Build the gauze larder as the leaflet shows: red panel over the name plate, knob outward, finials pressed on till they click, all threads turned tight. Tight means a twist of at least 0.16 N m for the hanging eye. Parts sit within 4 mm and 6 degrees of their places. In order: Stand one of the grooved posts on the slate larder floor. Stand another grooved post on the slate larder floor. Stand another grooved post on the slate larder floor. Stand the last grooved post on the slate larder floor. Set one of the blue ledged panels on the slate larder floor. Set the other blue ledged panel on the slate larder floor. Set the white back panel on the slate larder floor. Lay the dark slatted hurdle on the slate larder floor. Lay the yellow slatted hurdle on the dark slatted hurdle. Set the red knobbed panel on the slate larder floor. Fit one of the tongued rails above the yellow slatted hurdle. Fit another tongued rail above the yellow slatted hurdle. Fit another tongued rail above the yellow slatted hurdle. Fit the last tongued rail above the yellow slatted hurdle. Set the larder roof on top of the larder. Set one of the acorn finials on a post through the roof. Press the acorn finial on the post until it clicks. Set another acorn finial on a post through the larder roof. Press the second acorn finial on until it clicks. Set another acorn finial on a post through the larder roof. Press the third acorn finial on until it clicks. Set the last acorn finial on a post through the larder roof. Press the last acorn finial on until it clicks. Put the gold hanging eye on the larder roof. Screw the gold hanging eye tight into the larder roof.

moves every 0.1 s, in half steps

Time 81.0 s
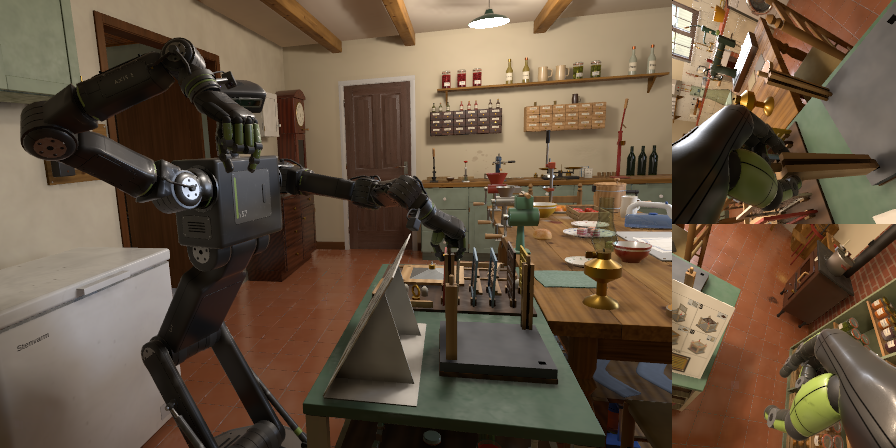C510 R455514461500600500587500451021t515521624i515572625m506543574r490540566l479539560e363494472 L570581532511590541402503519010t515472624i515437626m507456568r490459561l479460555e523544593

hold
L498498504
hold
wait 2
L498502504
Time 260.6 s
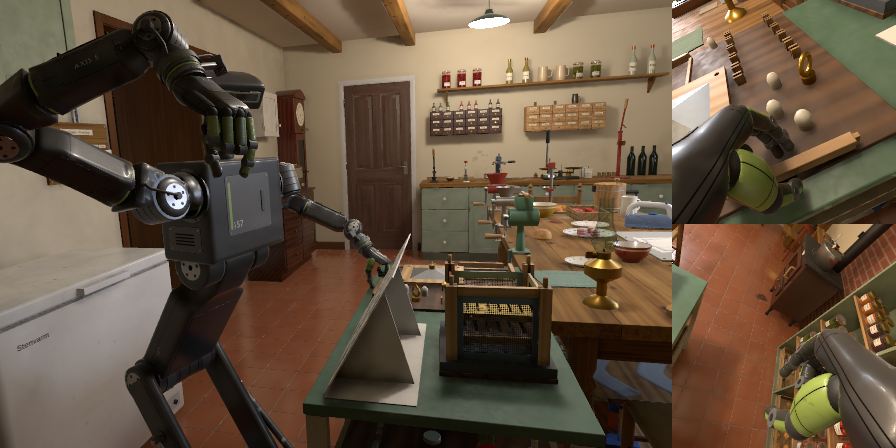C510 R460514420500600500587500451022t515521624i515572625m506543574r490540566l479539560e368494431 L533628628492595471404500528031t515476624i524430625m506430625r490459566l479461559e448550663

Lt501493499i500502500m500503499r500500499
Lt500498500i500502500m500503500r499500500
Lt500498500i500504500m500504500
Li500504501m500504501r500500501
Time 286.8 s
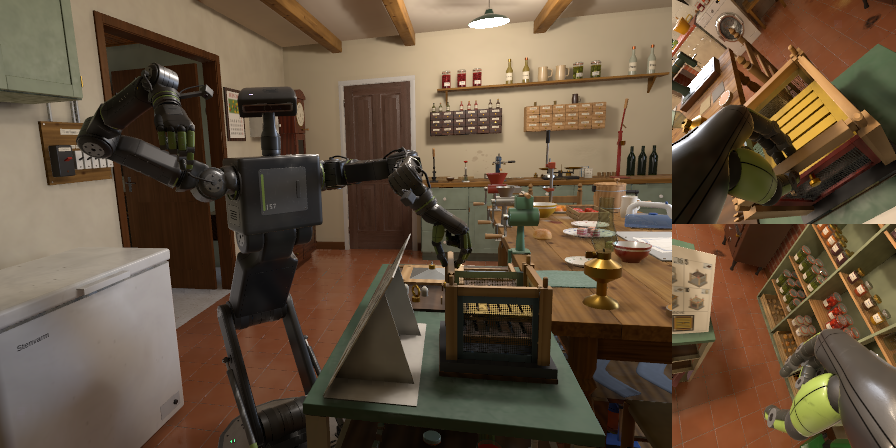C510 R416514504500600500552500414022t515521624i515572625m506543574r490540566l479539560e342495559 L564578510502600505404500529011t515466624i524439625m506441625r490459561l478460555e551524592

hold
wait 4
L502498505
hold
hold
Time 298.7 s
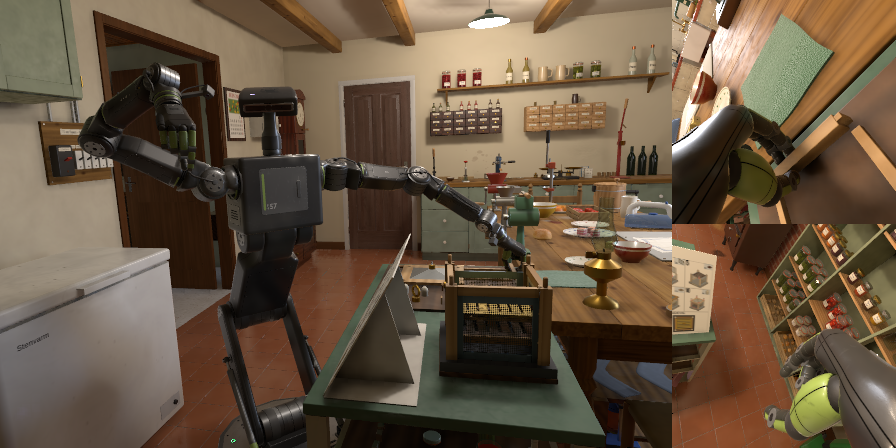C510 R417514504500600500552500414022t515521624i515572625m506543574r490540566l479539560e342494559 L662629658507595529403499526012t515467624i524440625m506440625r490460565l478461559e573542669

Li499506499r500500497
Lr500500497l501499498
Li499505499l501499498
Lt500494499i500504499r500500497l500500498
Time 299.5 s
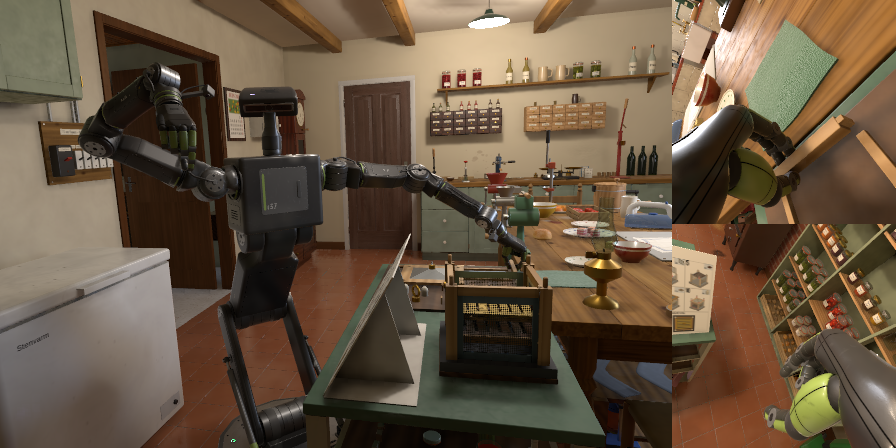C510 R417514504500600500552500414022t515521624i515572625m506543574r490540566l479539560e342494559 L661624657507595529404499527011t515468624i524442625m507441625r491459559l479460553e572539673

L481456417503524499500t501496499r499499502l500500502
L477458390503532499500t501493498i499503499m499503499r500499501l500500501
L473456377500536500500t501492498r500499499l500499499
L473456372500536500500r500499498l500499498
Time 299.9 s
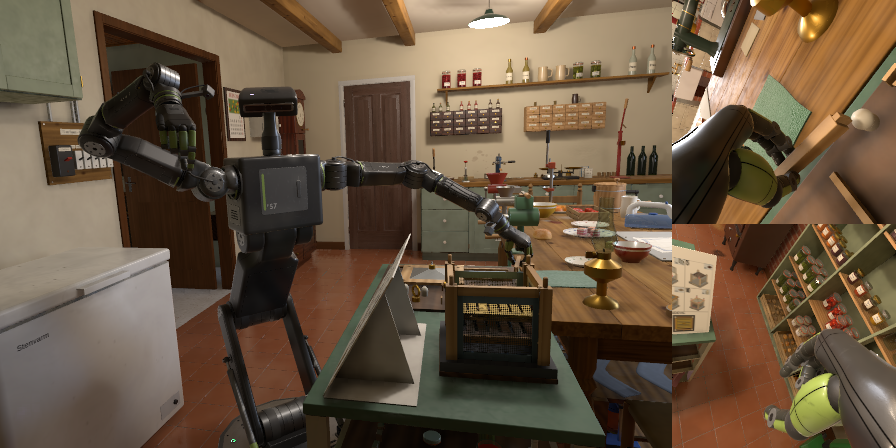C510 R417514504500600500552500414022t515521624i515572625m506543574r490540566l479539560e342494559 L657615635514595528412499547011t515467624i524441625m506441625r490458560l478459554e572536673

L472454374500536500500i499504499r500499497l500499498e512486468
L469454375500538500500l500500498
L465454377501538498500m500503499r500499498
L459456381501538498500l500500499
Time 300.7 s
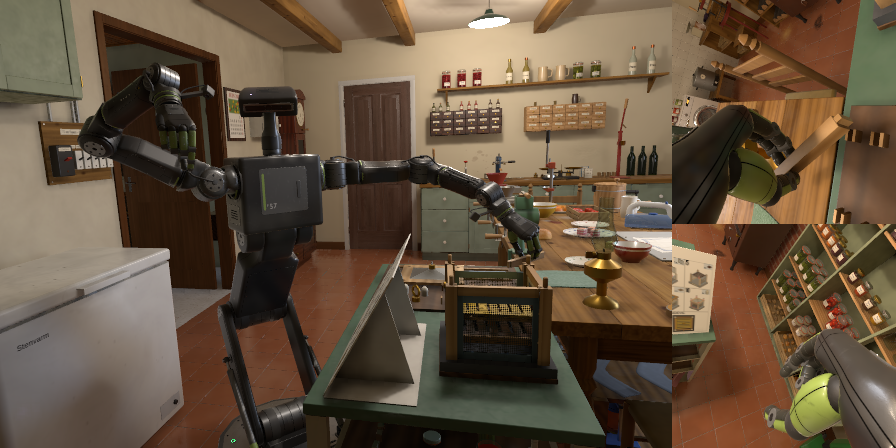C510 R417514504500600500552500414022t515521624i515572625m506543574r490540566l479539560e342494559 L641596583528594517450499587011t515467624i523442625m506441625r490457556l478459551e576531658

L429452395500538500500t501497499i500502499r500501502
L424454401500536500500t500498499m500501499l501501502
L417454404499536497500i500501500r500501503l501501503
L413454408499536497500t500496499e498480461
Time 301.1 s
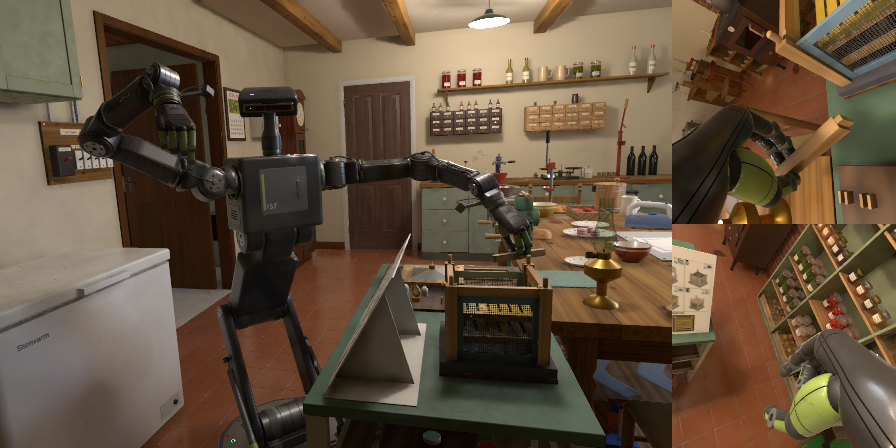C510 R417514504500600500552500414022t515521624i515572625m506543574r490540566l479539560e342494559 L625587560533594509476500597012t515468624i524442625m506441625r490458559l479460553e576528649

L412454410500538500500t501493498i499503499m500502499l500500501e497478451
L409454411500538500500t501492498m500503499r500499498l500499499e495482445
L410456414500536500500t501493498i499504499l500499498e491484448
L414456418498534499500t501493498m500504499r500499497
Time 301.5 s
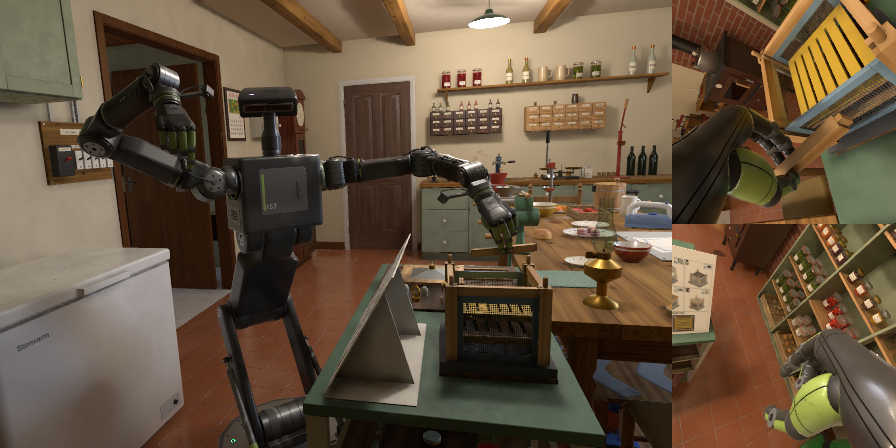C510 R416514504500600500552500414022t515521624i515572625m506543574r490540566l479539560e342494559 L606577541535594499504499600011t515467624i523441625m506441625r490458559l479459553e575524639

L424460426498530499500l500500498
L441472444500524500500m500503499
L460480465500516500500t500495499
L481488485i500503499m500502499
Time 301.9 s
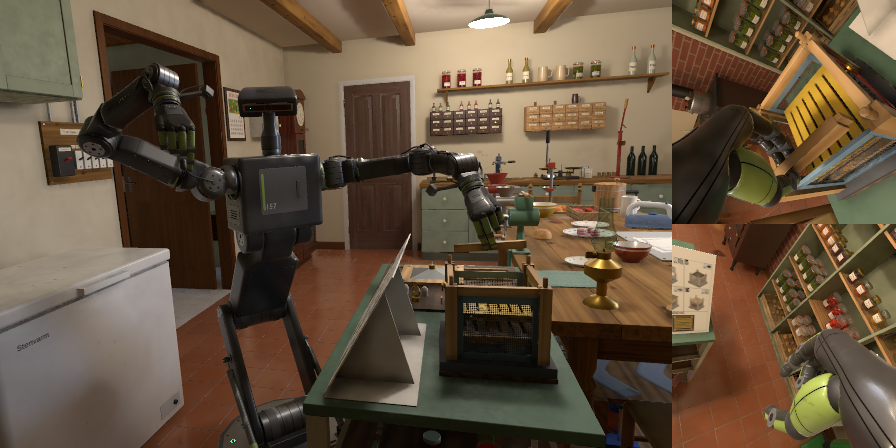C510 R416514504500600500552500414022t515521624i515572625m506543574r490540566l479539560e342494559 L593571528535593493522499598010t515467624i524442625m506441625r490458557l478459552e573523629

L495494497497502501500t500496499l500500501
Lt500496499i500502499r499500501
Lt500497499m500501499r499501502l501500502
L501498503r500501502l501501502
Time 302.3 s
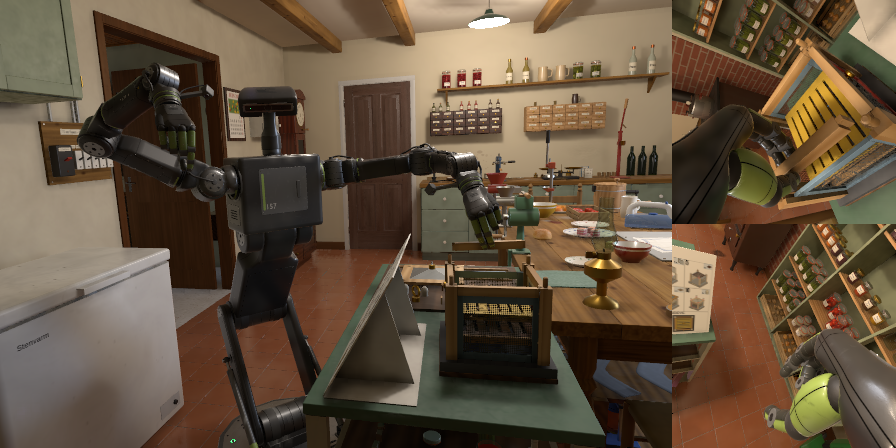C510 R416514504500600500552500414022t515521624i515572625m506543574r490540566l479539560e341494559 L592571527535593492523500597011t515468624i524442625m506441625r490458558l478459553e573523629

Lt500496499r500501502
L503498504t501494499m500502500
L502498505t501493498i499503499m500503499r500500499l500500499
L502498505t501493498r500499498l500499498
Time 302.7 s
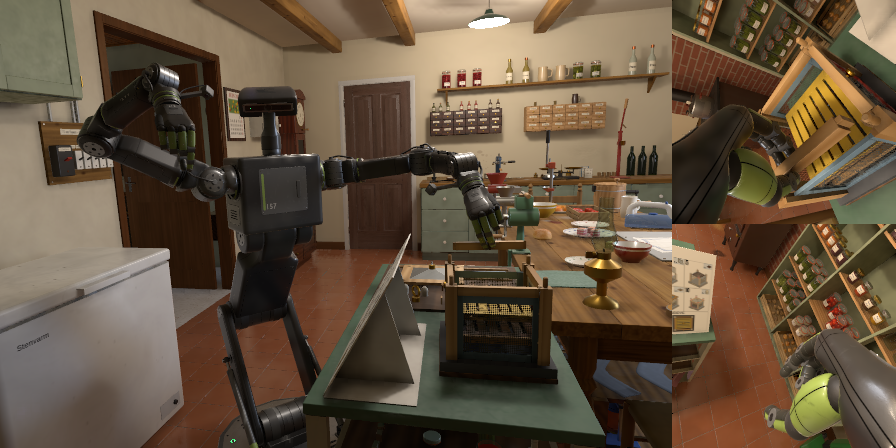C510 R416514504500600500552500414022t515521624i515572625m506543574r490540566l479539560e341494559 L592571527535593492522500597011t515467624i524442625m507441625r490459560l479460554e573523629

Lm499504498
Lt501495499m499503499
L499498502
L499504502m500503499
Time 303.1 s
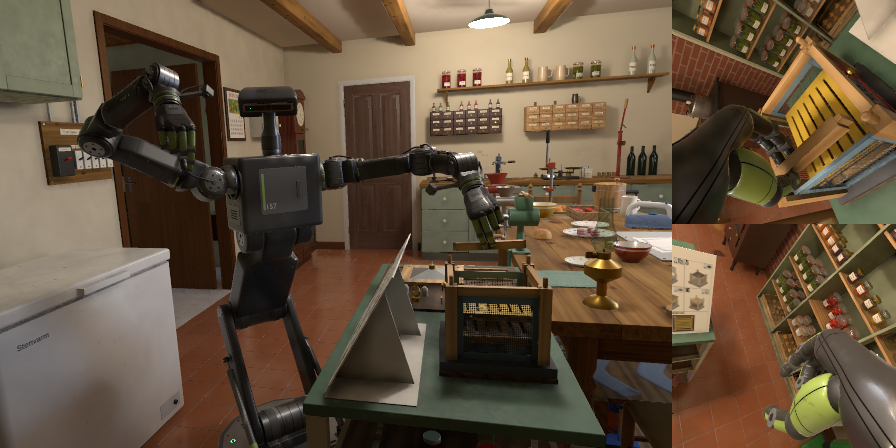C510 R416514504500600500552500414022t515521624i515572625m506543574r490540566l479539560e341494559 L593571527535593492522500597011t515467624i524442625m506441625r490458558l478459552e573523629

L497516501500498500500
L499522502
L499522502t500495499l500500501
L501518503m500502499r500500501
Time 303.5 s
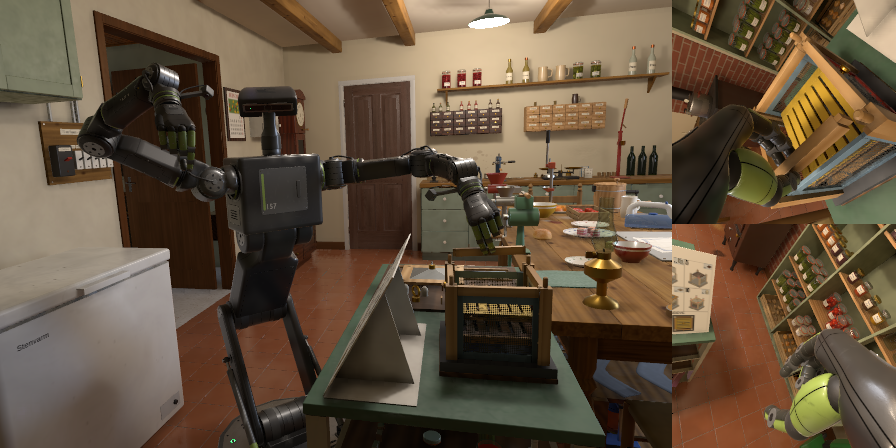C510 R416514504500600500552500414022t515521624i515572625m506543574r490540566l479539560e341494559 L592575527535593492522500598011t515467624i524442625m506442625r490458558l478459552e573525629

L501516503t500496499i500502500
L501510503l501501501
L499504502t500497499m500501500r500501501l501501501
Lr500501502l501501502
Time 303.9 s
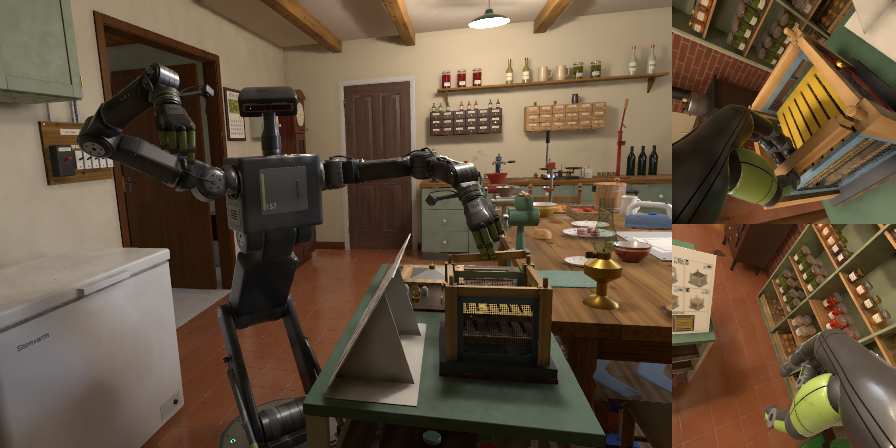C510 R416514504500600500552500414022t515521624i515572625m506543574r490540566l479539560e341494559 L593578527535593492522500598011t515468624i524442626m506441625r490458559l479460554e573526629

Lt500498500r500501502
Li500501500r500500502l500500502
Lt500499500r500500502l500500502
Lr500500502
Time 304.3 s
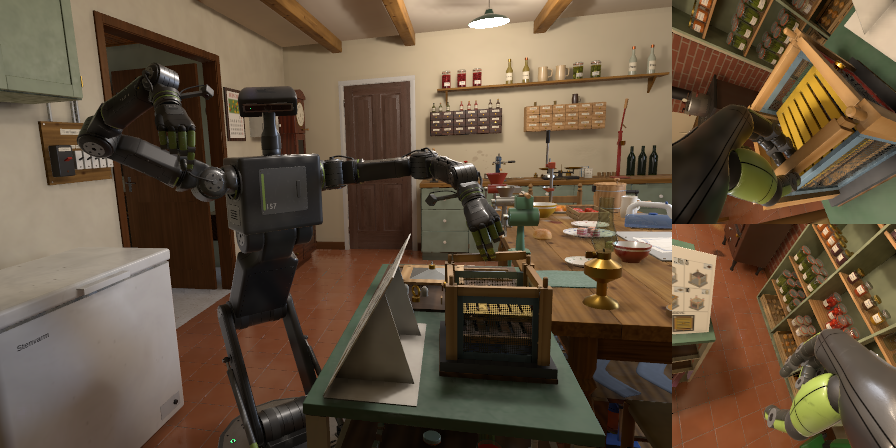C510 R416514504500600500552500414022t515521624i515572625m506543574r490540566l479539560e341494559 L593578527535593492522500598012t515468625i524442626m506441625r490459562l479460556e573526629

L498496504m500500499r500501502
Ll500500501
Lr500500501
Lm500501500r500500501
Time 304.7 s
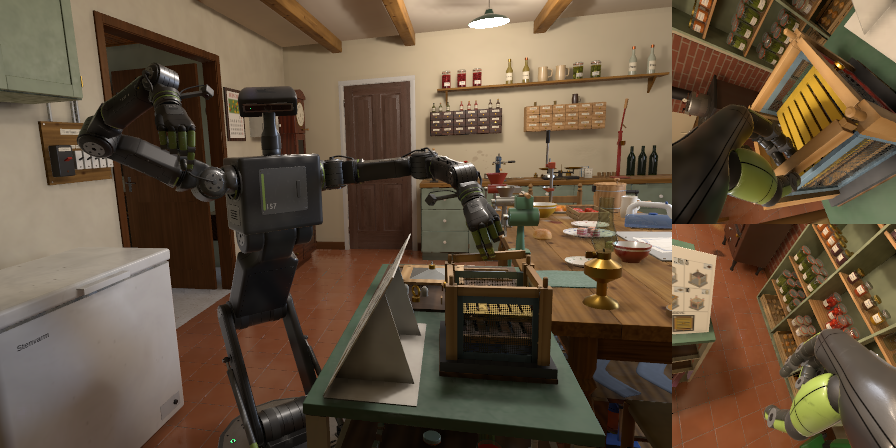C510 R416514504500600500552500414022t515521624i515572625m506543574r490540566l479539560e341494559 L592578527535593492522500598012t515468625i524442626m506441625r490460564l478460557e573526629

Ll501500501
L499496502i500500499
L499494502
L497492501500498500500e497486496
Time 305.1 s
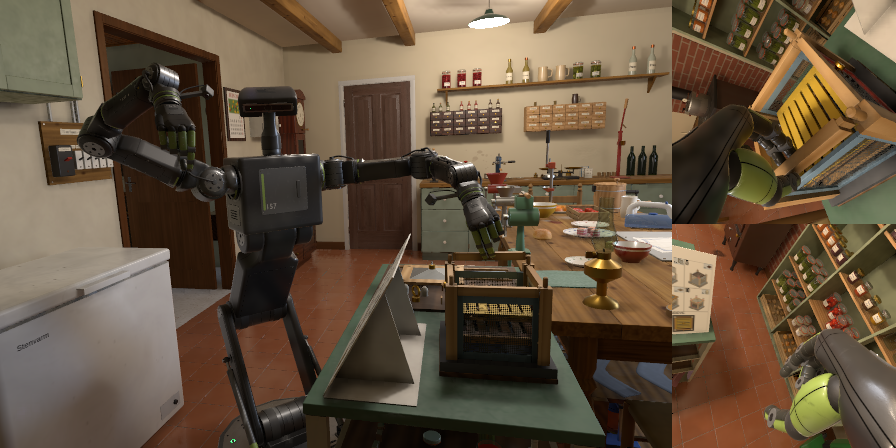C510 R416514504500600500552500414022t515521624i515572625m506543574r490540566l479539560e341494559 L592578527535593492522500598012t515468625i524442625m506441625r490460564l479460558e573526629

L497494501500496500500e498486492
L498498499500494500500t501497499i499501500e497494496
L499500502t501496499i499502500r500500499l500500499e499500497
Le500502496
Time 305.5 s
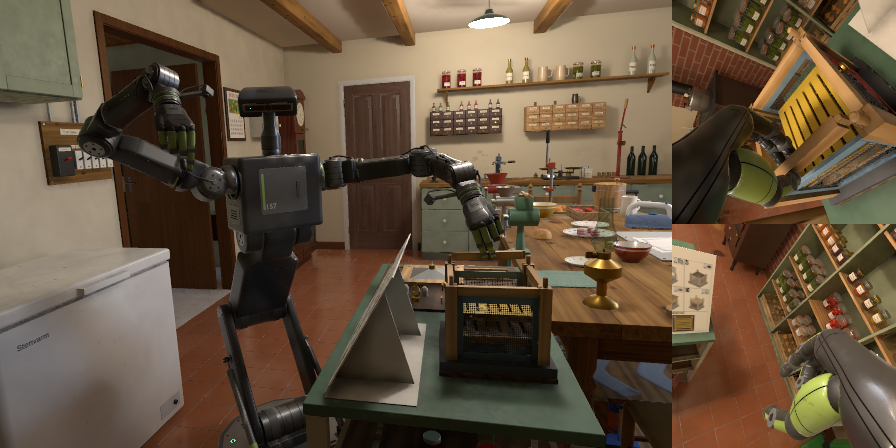C510 R416514504500600500552500414022t515521624i515572625m506543574r490540566l479539560e341494559 L592577527535594493518500598012t515468624i524441625m506441625r490460564l479460558e573524628

Lt500496499m500502500r500500498l500500498
hold
Lt500497499
L501498503500504500500m500501499
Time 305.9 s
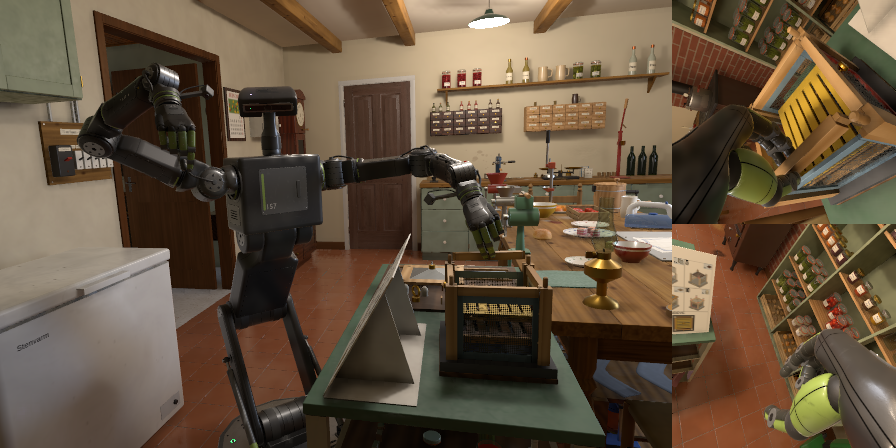C510 R416514504500600500552500414022t515521624i515572625m506543574r490540566l479539560e341494559 L592577527535594494518500598011t515467624i523441626m506441626r490460562l479460556e573524628

L501500503500506500500t500498499
L500502504500506500500t500498500r500500501l500500501
L500500504500506500500m500501500
L501498503t500495499
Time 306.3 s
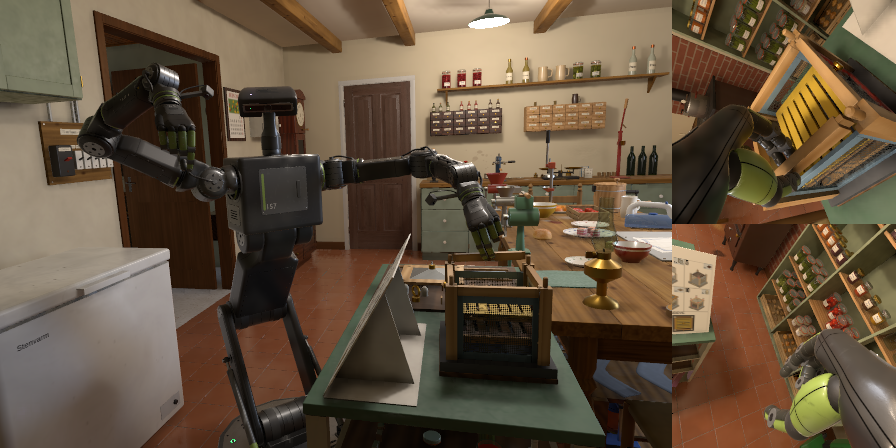C510 R416514504500600500552500414022t515521624i515572625m506543574r490540566l479539560e342494559 L592578527534594492523500597012t515468625i523442626m506441625r490460563l479460557e573525629

Lt500496499r500499499l500500499
Lm500502499
hold
Lt500498500r500500501l501500501
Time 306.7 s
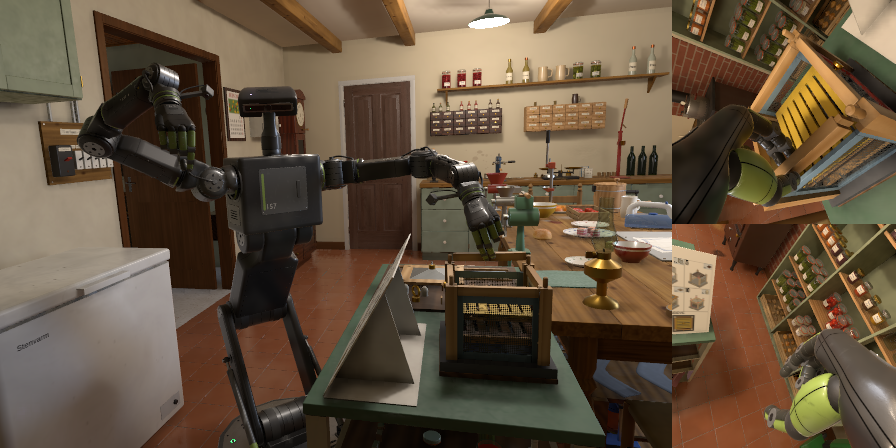C510 R416514504500600500552500414022t515521624i515572625m506543574r490540566l479539560e342494559 L593578527535594492523500597011t515468624i523441626m506441625r490459562l478460556e573525629

L497498501499500497500m500501500
L496498503498500495500
L496496503498500495500i500501500l500500501
L499496502497498496500t501498499r500501501
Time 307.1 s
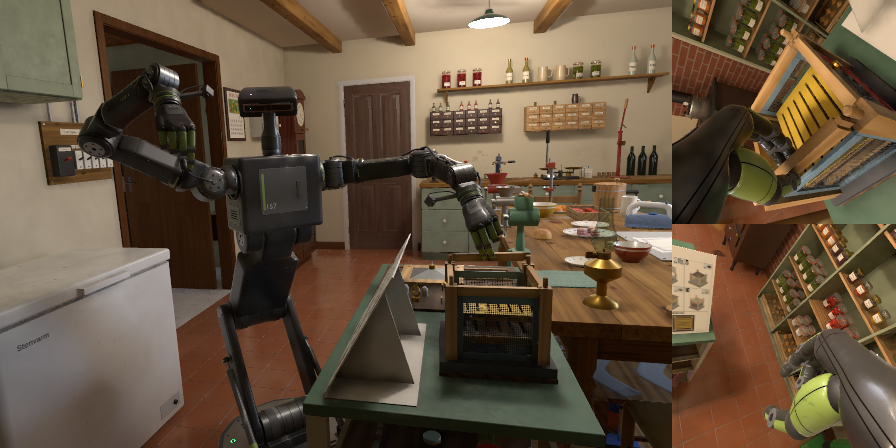C510 R416514504500600500552500414022t515521624i515572625m506543574r490540566l479539560e342494559 L592578527537593492523500597012t515468625i523442626m507441626r490459563l479460557e573525629

hold
hold
Ll500500501
Lt500498500
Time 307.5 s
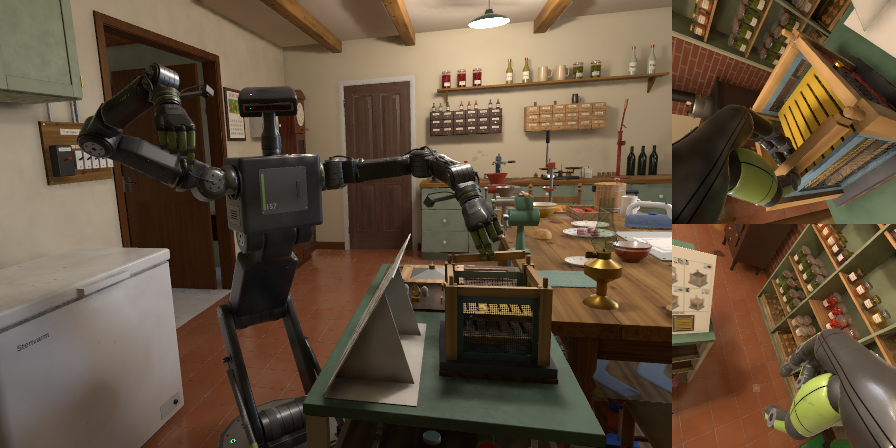C510 R416514504500600500552500414022t515521624i515572625m506543574r490540566l479539560e342494559 L592578527538592491523500597012t516468624i524441626m507441626r490460564l479460558e573525629

hold
L499496502500504500500r500500501
L501494503
L500496504500502500500
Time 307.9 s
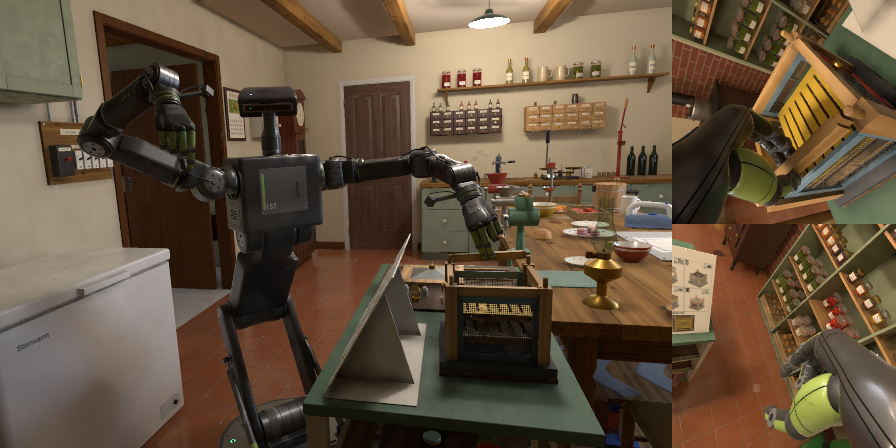C510 R416514504500600500552500414022t515521624i515572625m506543574r490540566l479539560e342494559 L592578527538592491524500597012t515468625i524441626m507441626r490460565l479460559e573525629

hold
L499496502
hold
L499498502
L499502502
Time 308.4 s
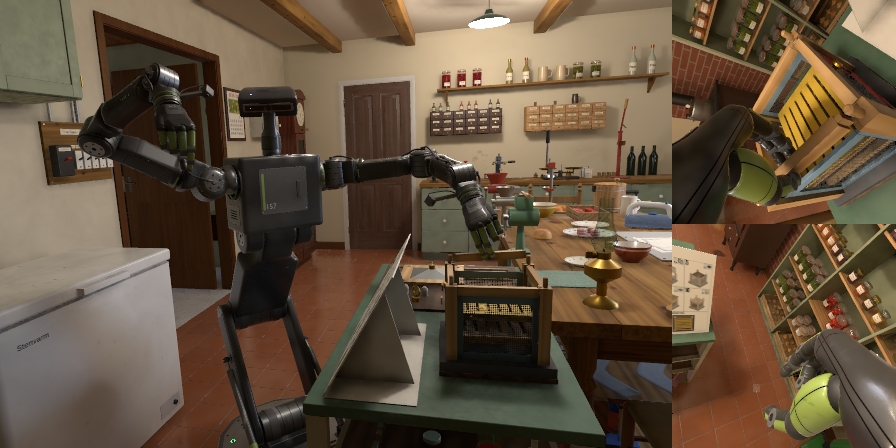C510 R416514504500600500552500414022t515521624i515572625m506543574r490540566l479539560e342494559 L592577527538592491524500597012t515468625i524441626m507441626r490460565l479460559e573525629

L499506502500498500500
L496508503
L495508502
hold
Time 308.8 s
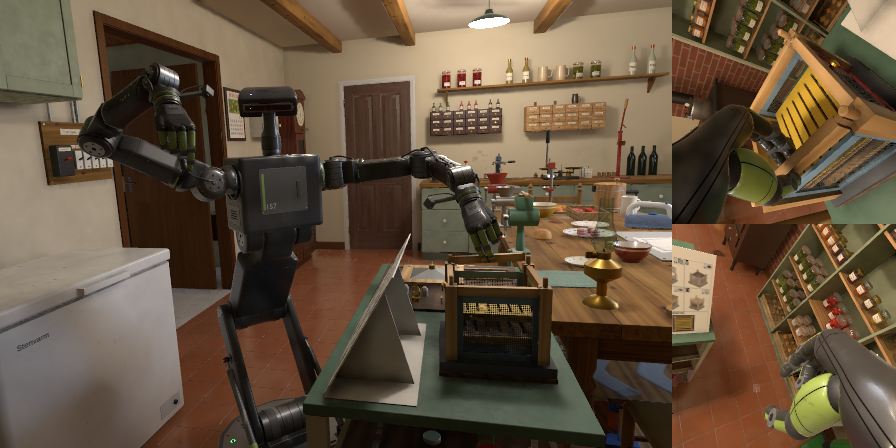C510 R416514504500600500552500414022t515521624i515572625m506543574r490540566l479539560e342494559 L592579527538592491524500597012t515468625i524441626m507441626r490460565l479460559e573525629

hold
hold
L501502503
L501508503
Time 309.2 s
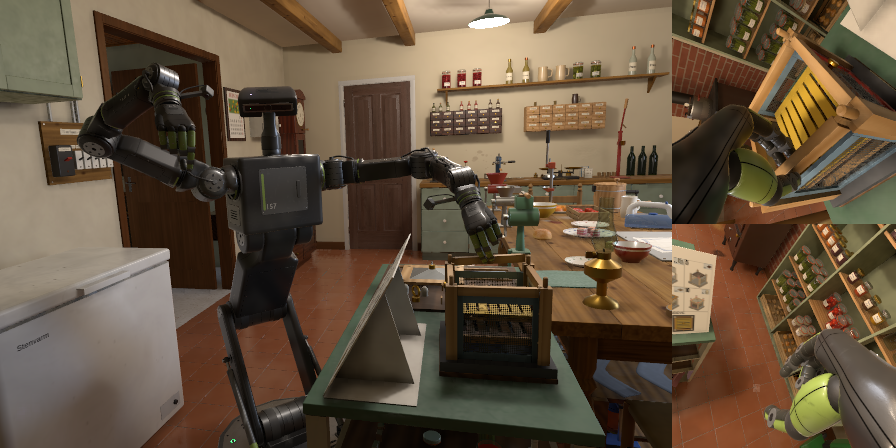C510 R416514504500600500552500414022t515521624i515572625m506543574r490540566l479539560e342494559 L592580527538592491524500597012t515468625i524441626m507441626r490460565l479460559e573526629

L501512503
L501510503
L499504502
hold
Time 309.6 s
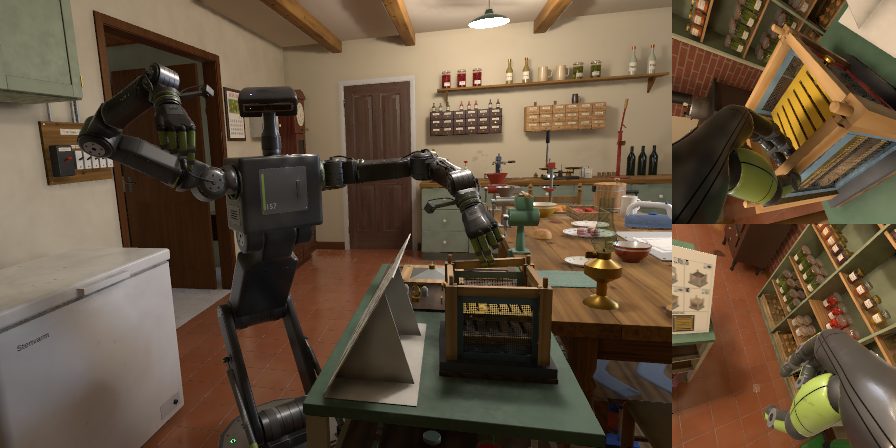C510 R416514504500600500552500414022t515521624i515572625m506543574r490540566l479539560e342494559 L592582527538592491524500597012t515468625i524441626m507441626r490460565l479460559e573527629

hold
L501504503500500504500
L501510503498500508500
L501512503498500508500
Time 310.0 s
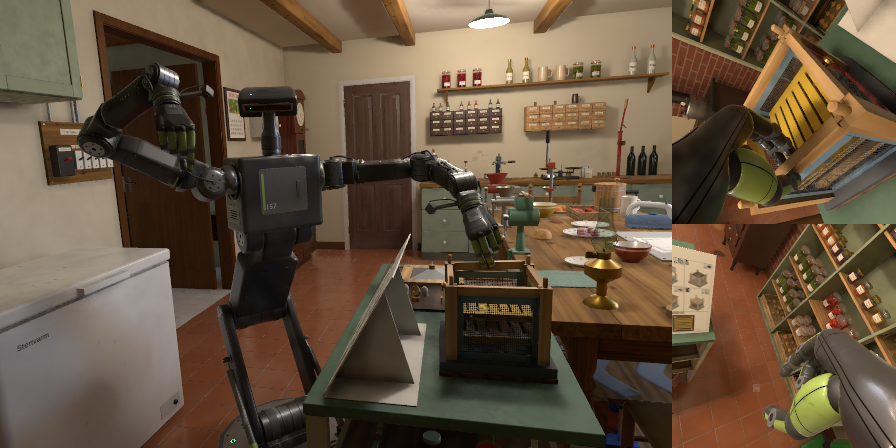C510 R416514504500600500552500414022t515521624i515572625m506543574r490540566l479539560e341494559 L592584527535593491524501597012t515468625i524441626m507441626r490460565l479460559e573528629

L503510504498500508500
L501506503
hold
hold
L499498502
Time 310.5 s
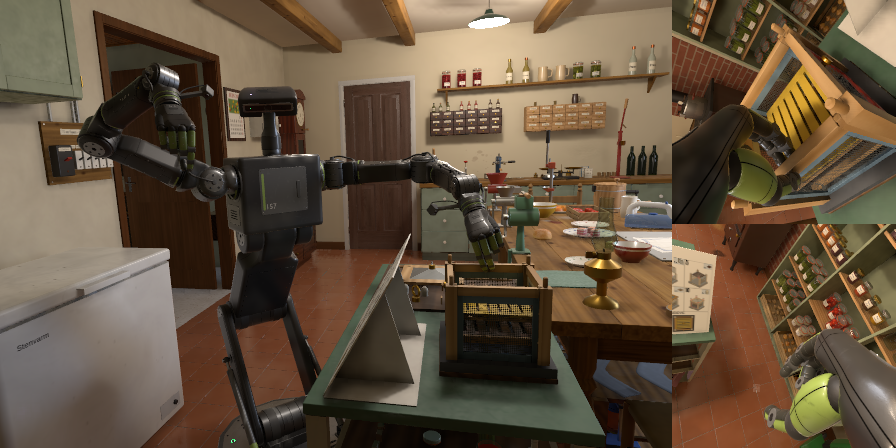C510 R416514504500600500552500414022t515521624i515572625m506543574r490540566l479539560e342494559 L592585527532594490524503597012t515468625i524441626m507441626r490460565l479460559e573529629

Lt500499500
Li500501500
Lt500501500i500499500m500499500
Lt500503500i500496500m500496500
Lt500505500i500494500m500494500
Lt500508500i500490500m500490500
Lt500505500
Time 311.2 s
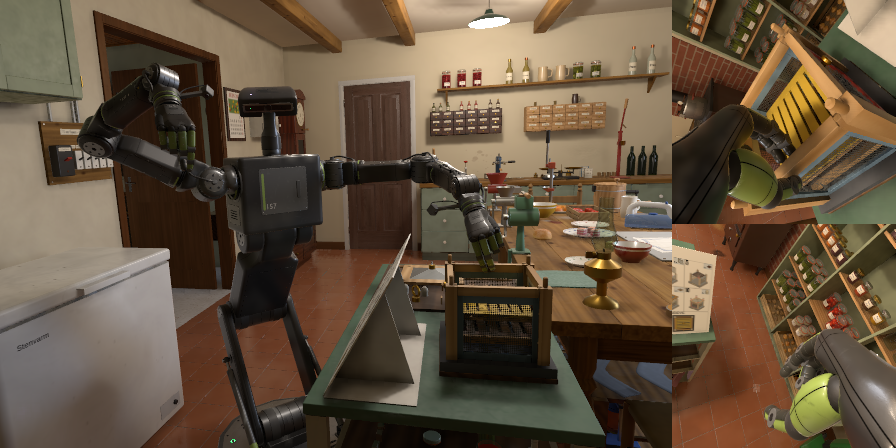C510 R416514504500600500552500414022t515521624i515572625m506543574r490540566l479539560e342494559 L592585527532594490524503597023t515473625i524435626m507435626r490460565l479460559e573529629

Lm500496500r500500501l500500501
hold
hold
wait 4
L499472502t500507499i500493499m500493499
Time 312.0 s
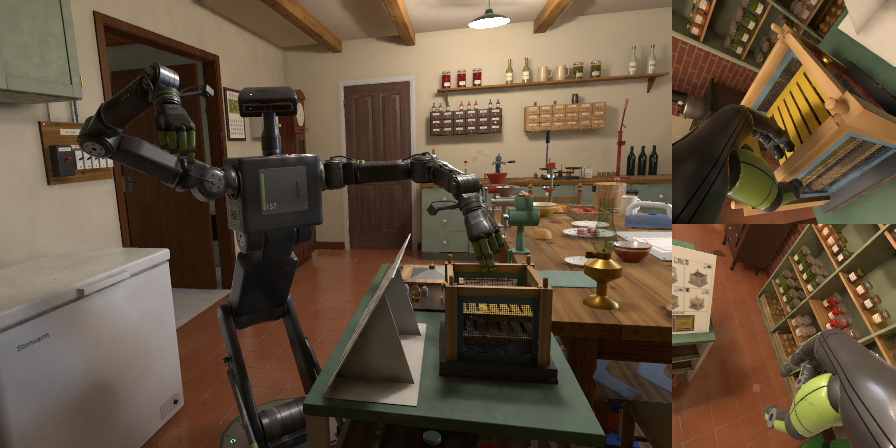C510 R416514504500600500552500414022t515521624i515572625m506543574r490540566l479539560e342494559 L592585527532594490524503597031t515476625i524430626m507431626r490460566l478460560e573529629

L499446506502498501500
L497446528501494503500i500495500m500494500
L496470554500488504500t500502500e510478550
L497500587502482505500e511484581
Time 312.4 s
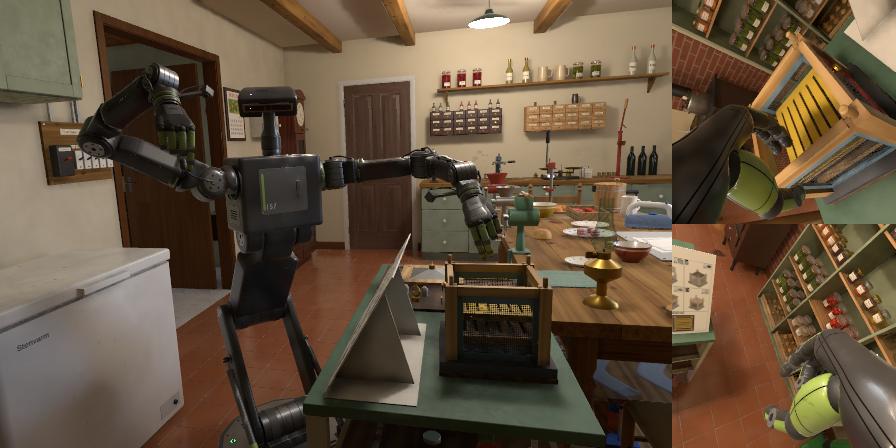C510 R416514504500600500552500414022t515521624i515572625m506543574r490540566l479539560e341494559 L592577531531595491521502598044t515483624i524424625m507424625r490460566l478460560e574525635

L495520613502476508500
L494532626502472510500
L494534626502472510500
L493534625502472510500
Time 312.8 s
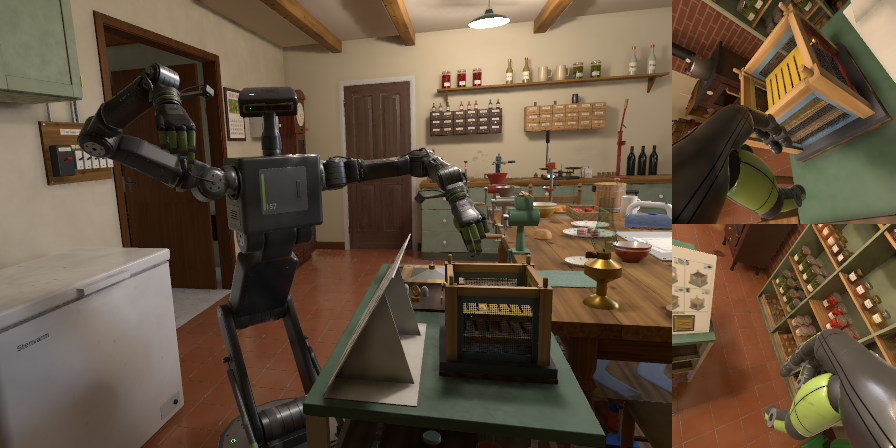C510 R416514504500600500552500414022t515521624i515572625m506543574r490540566l479539560e342494559 L591582554527596497503503600044t515483624i524424626m507424625r490460566l478460560e575527658

L493534625502472510500
L493532625502472510500
L493532625501472512500
L492532627499472511500
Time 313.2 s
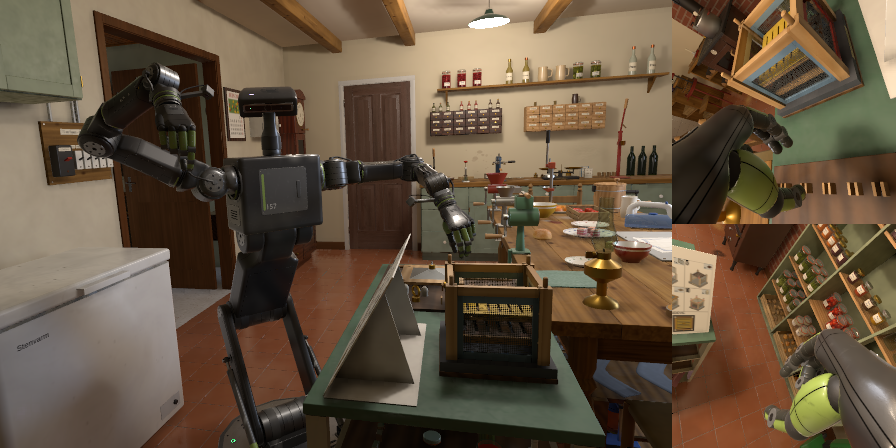C510 R417514504500600500552500414022t515521624i515572625m506543574r490540566l479539560e342494559 L589590584519598502479502598044t515483624i524424626m507424625r490460566l478460560e569532682

L492534627500472509500
L493532625498472508500e427524599
L493532623497472510500
L493534623497472510500
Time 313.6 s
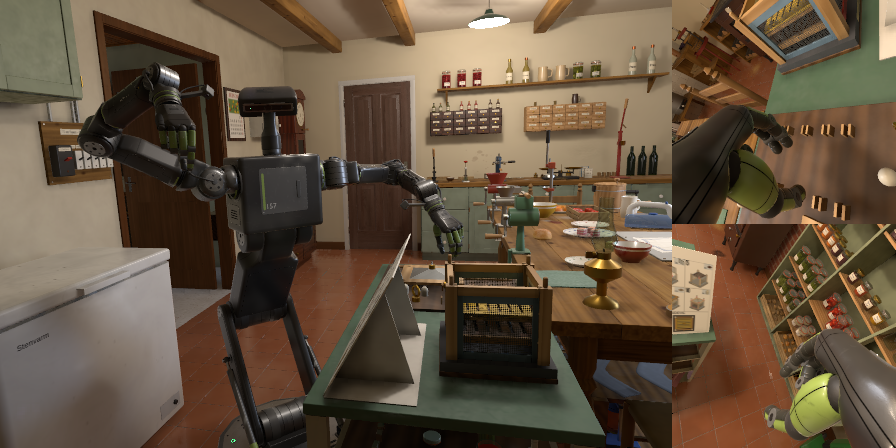C510 R416514504500600500552500414022t515521624i515572625m506543574r490540566l479539560e342494559 L588597612512599503459502591044t515483624i524424626m507424625r490460566l478460560e553537705

L493534625500472509500e406510579
L493532625498472508500e398508573
L492534622495474509500e401500558
L494532614495474509500e410494545
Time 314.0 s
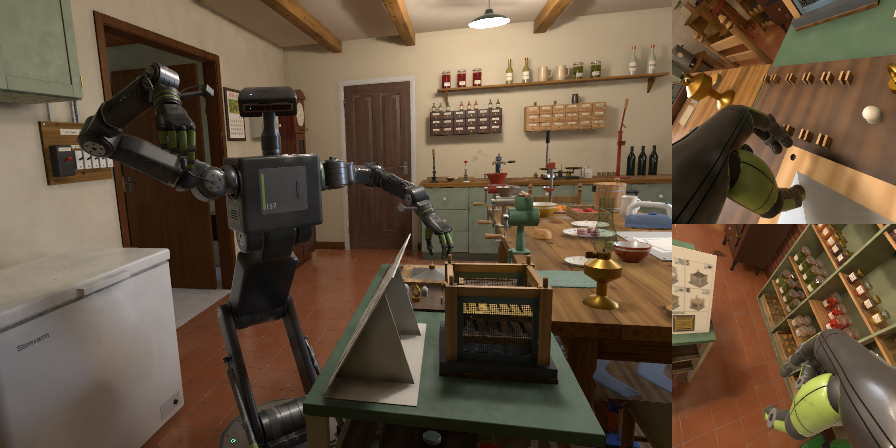C510 R416514504500600500552500414022t515521624i515572625m506543574r490540566l479539560e342494559 L586605638505600502441501581044t515483624i524424626m507424625r490460566l478460560e532538720

L496528606496476507500e421492533
L496522584497482505500e438492524
L498516560498486504500
L500508530
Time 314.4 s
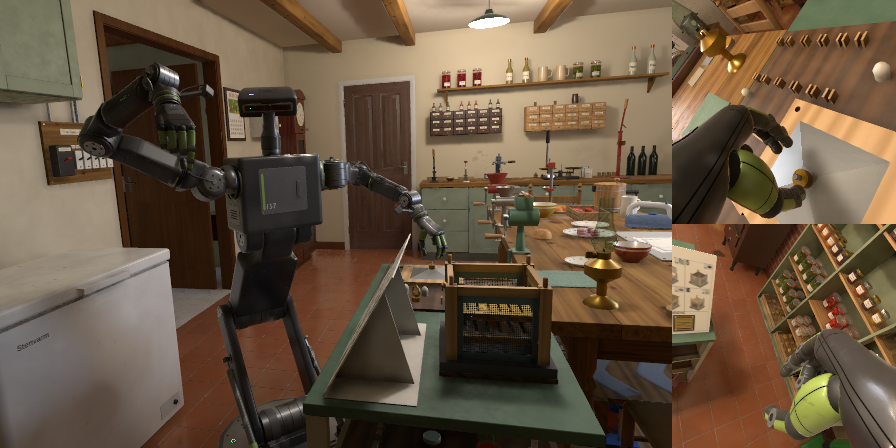C510 R416514505500600500552499414022t515521624i515572625m506543574r490540566l479539560e342494559 L585610657500600499430501571044t515483624i524424626m507424625r490460566l478460560e519537726

hold
L501500498502500501500
hold
L499502497
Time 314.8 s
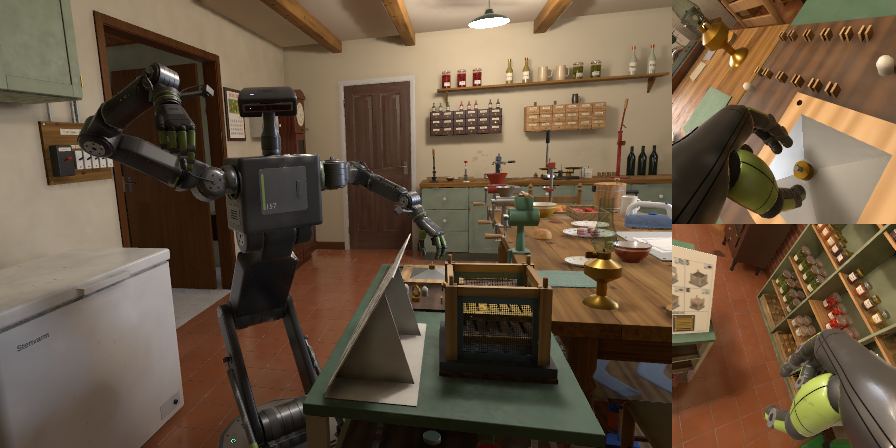C510 R416514505500600500552500414022t515521624i515572625m506543574r490540566l479539560e342494559 L585610658500600500429500571044t515483624i524424626m507424625r490460566l478460560e518536726

L502520496
L505540496
L506546497501502498500
L504540497e509520496
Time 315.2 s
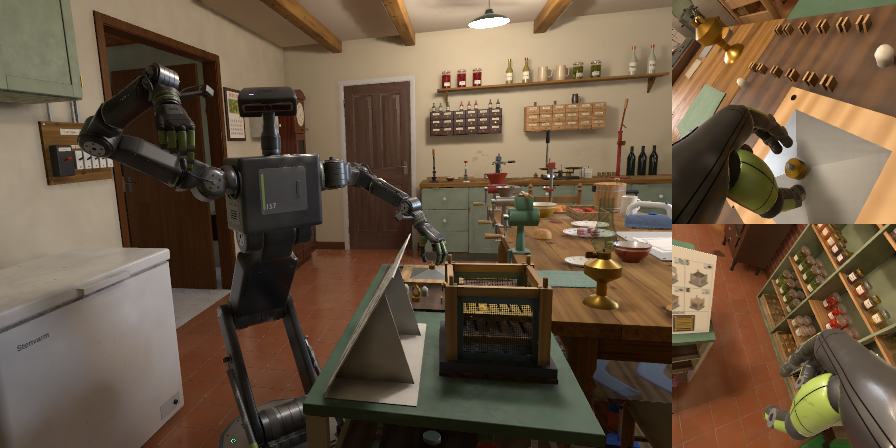C510 R416514505500600500552500414022t515521624i515572625m506543574r490540566l479539560e342494559 L585617658500600500430500571044t515483624i524424626m507424625r490460566l478460560e521539725

L501522498e501516498
L500506500
hold
hold
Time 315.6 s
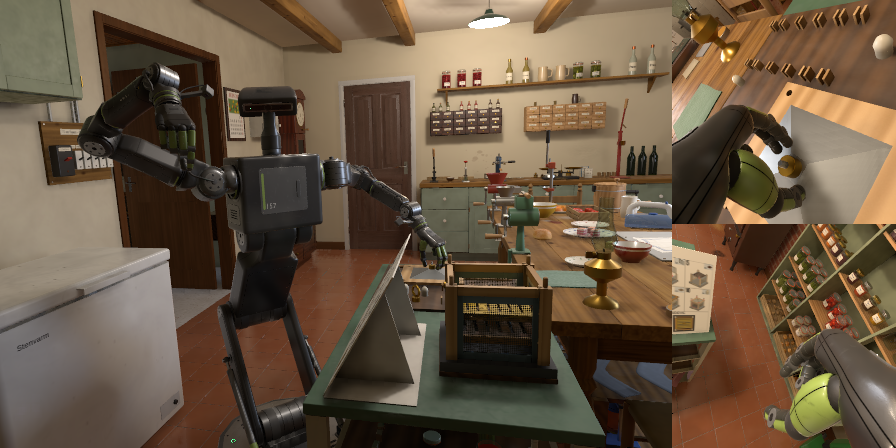C510 R416514505500600500552500414022t515521624i515572625m506543574r490540566l479539560e342494559 L586620658501600500430500571044t515483624i524424626m507424625r490460566l478460560e521541725

hold
hold
L502500496
L501500494
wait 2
